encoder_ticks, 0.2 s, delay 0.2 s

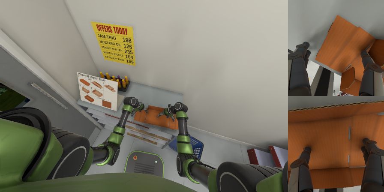R joints -3 2 94 39 -91 99, 482 -130 15, 1 -1 -100, -5 -100 1, 126, tips 0 -75 145, 12 74 146, -12 74 147. L joints -7 1 98 33 -80 118, 487 119 23, -1 3 -100, 38 -93 -4, 126, tips 0 75 145, 12 -74 147, -12 -75 146. Torso joints 726. Base. Camera 102 12 862, 57 9 -81, 16 -99 0
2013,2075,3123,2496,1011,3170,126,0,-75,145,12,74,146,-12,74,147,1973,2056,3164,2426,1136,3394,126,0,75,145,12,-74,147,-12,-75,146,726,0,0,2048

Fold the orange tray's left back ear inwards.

2008,2075,3110,2484,1016,3167,117,0,-68,148,12,71,148,-12,73,148,1901,2107,3103,2405,1181,3451,126,0,76,145,12,-74,147,-12,-74,147,726,0,0,2048
